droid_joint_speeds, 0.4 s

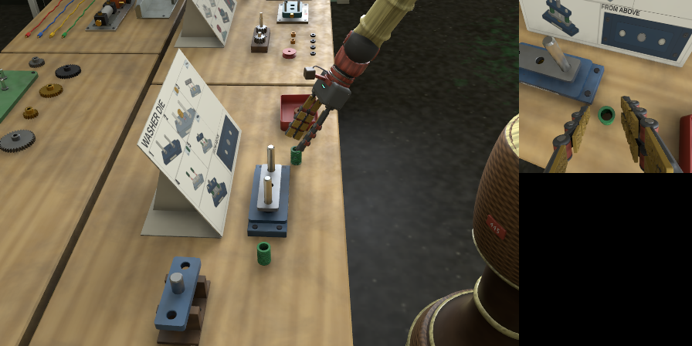R joints 46 15 46 89 81 23 62, 538 -380 80, 54 -2 -84, -5 -100 -1, 48. Torso joints 259. Camera 955 633 874, -22 -74 -64, -95 31 -3

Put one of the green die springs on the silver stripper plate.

[0.00, 0.14, 0.10, -0.13, 0.25, -0.01, -0.27, 0.87, -0.001]
